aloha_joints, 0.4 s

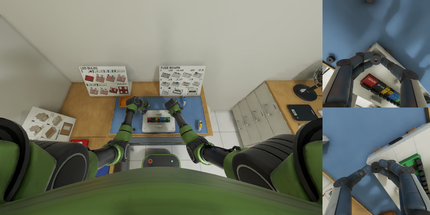R joints -21 8 72 -33 -55 -123, 537 -99 95, -3 0 -100, -92 40 2, 16, tips 0 -20 144, 12 14 146, -12 14 146. L joints -3 7 73 35 -58 118, 535 144 95, -2 1 -100, 61 -79 -2, 16, tips 0 18 144, 12 -15 145, -12 -15 145. Torso joints 842. Base. Head 0 63. Camera 99 0 1027, 45 0 -89, 0 -100 0
[-0.053, 0.120, 1.281, 0.607, -1.009, 2.060, 0.13, 0.000, 0.018, 0.144, 0.012, -0.015, 0.145, -0.012, -0.015, 0.145, -0.363, 0.147, 1.249, -0.571, -0.964, -2.142, 0.13, 0.000, -0.020, 0.144, 0.012, 0.014, 0.146, -0.012, 0.014, 0.146, 0.842, 0.000, 0.000, 0.000, 0.001, 1.098]

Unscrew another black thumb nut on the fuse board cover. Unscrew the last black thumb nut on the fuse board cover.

[-0.104, 0.071, 1.337, 0.389, -0.797, 2.520, 0.19, 0.000, 0.021, 0.144, 0.012, -0.020, 0.146, -0.012, -0.019, 0.145, -0.310, 0.099, 1.304, -0.327, -0.763, -2.623, 0.20, 0.000, -0.023, 0.144, 0.012, 0.019, 0.147, -0.012, 0.020, 0.146, 0.841, 0.000, 0.000, 0.000, 0.002, 1.097]
